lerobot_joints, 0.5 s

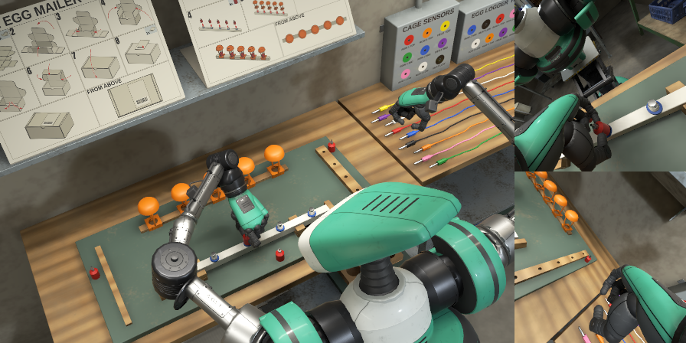R joints 117 84 -71 99 102 -80 -8, 531 -397 183, 1 1 -100, 90 43 1, 10, tips 17 30 106, 18 65 108, 6 44 74, -10 40 66, -21 39 60. L joints 121 29 -99 78 132 -109 -120, 502 112 66, 1 -1 -100, 99 12 1, 8, tips 18 -31 106, 18 -63 108, 7 -45 62, -11 -43 56, -22 -42 51. Torso joints 111. Base. Camera -423 447 1306, 65 -27 -71, -46 -88 -9
{"right_j1.pos": 117.0, "right_j2.pos": 84.4, "right_j3.pos": -71.3, "right_j4.pos": 99.0, "right_j5.pos": 101.6, "right_j6.pos": -79.7, "right_j7.pos": -8.2, "right_grip.pos": 10, "right_thumb_x.pos": 17.2, "right_thumb_y.pos": 29.6, "right_thumb_z.pos": 106.0, "right_index_x.pos": 17.7, "right_index_y.pos": 64.6, "right_index_z.pos": 107.5, "right_middle_x.pos": 6.5, "right_middle_y.pos": 43.6, "right_middle_z.pos": 73.7, "right_ring_x.pos": -9.7, "right_ring_y.pos": 40.3, "right_ring_z.pos": 66.0, "right_little_x.pos": -20.9, "right_little_y.pos": 38.8, "right_little_z.pos": 59.8, "left_j1.pos": 120.6, "left_j2.pos": 28.8, "left_j3.pos": -99.1, "left_j4.pos": 77.8, "left_j5.pos": 132.3, "left_j6.pos": -108.8, "left_j7.pos": -120.2, "left_grip.pos": 9, "left_thumb_x.pos": 17.8, "left_thumb_y.pos": -30.6, "left_thumb_z.pos": 106.3, "left_index_x.pos": 17.7, "left_index_y.pos": -62.5, "left_index_z.pos": 107.8, "left_middle_x.pos": 6.6, "left_middle_y.pos": -45.0, "left_middle_z.pos": 62.4, "left_ring_x.pos": -10.5, "left_ring_y.pos": -42.6, "left_ring_z.pos": 55.9, "left_little_x.pos": -22.0, "left_little_y.pos": -41.9, "left_little_z.pos": 51.1, "t1.pos": 110.8, "forward.pos": 0.0, "left.pos": 0.0, "turn_left.pos": 0.0}

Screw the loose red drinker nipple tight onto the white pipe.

{"right_j1.pos": 117.0, "right_j2.pos": 84.4, "right_j3.pos": -71.3, "right_j4.pos": 98.9, "right_j5.pos": 101.7, "right_j6.pos": -79.7, "right_j7.pos": -8.2, "right_grip.pos": 10, "right_thumb_x.pos": 17.2, "right_thumb_y.pos": 29.5, "right_thumb_z.pos": 106.1, "right_index_x.pos": 18.2, "right_index_y.pos": 63.8, "right_index_z.pos": 107.5, "right_middle_x.pos": 6.5, "right_middle_y.pos": 43.7, "right_middle_z.pos": 73.5, "right_ring_x.pos": -9.7, "right_ring_y.pos": 40.2, "right_ring_z.pos": 65.2, "right_little_x.pos": -20.7, "right_little_y.pos": 38.7, "right_little_z.pos": 59.8, "left_j1.pos": 120.0, "left_j2.pos": 26.8, "left_j3.pos": -98.7, "left_j4.pos": 76.8, "left_j5.pos": 130.5, "left_j6.pos": -112.0, "left_j7.pos": -124.9, "left_grip.pos": 10, "left_thumb_x.pos": 17.8, "left_thumb_y.pos": -29.6, "left_thumb_z.pos": 106.3, "left_index_x.pos": 17.7, "left_index_y.pos": -64.1, "left_index_z.pos": 108.0, "left_middle_x.pos": 6.6, "left_middle_y.pos": -44.5, "left_middle_z.pos": 62.6, "left_ring_x.pos": -10.7, "left_ring_y.pos": -42.8, "left_ring_z.pos": 55.5, "left_little_x.pos": -21.2, "left_little_y.pos": -41.1, "left_little_z.pos": 50.9, "t1.pos": 110.6, "forward.pos": 0.0, "left.pos": 0.0, "turn_left.pos": 0.0}
